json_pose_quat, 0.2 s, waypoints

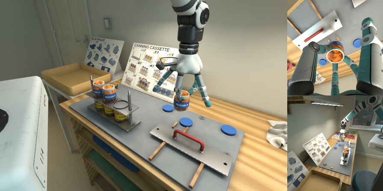R 587 98 997, 1 0 -100, 89 45 1, 46, tips 0 -31 147, 99 -32 140, 19 26 146, -18 25 147, -98 -32 141. Base. Camera 227 -247 1252, 43 76 -48, 87 -49 -1
{"arm": {"position": [0.587, 0.098, 0.997], "rotation": [0.005, 0.525, 0.851, 0.001], "gripper": 0.046, "thumb": [0.000, -0.031, 0.147], "index": [0.099, -0.032, 0.140], "middle": [0.019, 0.026, 0.146], "ring": [-0.018, 0.025, 0.147], "little": [-0.098, -0.032, 0.141]}, "base": [0.000, 0.000, 0.000]}

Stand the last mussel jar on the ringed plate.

{"arm": {"position": [0.548, 0.132, 1.029], "rotation": [0.001, 0.525, 0.851, 0.000], "gripper": 0.031, "thumb": [0.000, -0.025, 0.145], "index": [0.097, -0.032, 0.142], "middle": [0.016, 0.021, 0.145], "ring": [-0.015, 0.021, 0.145], "little": [-0.101, -0.033, 0.139]}}
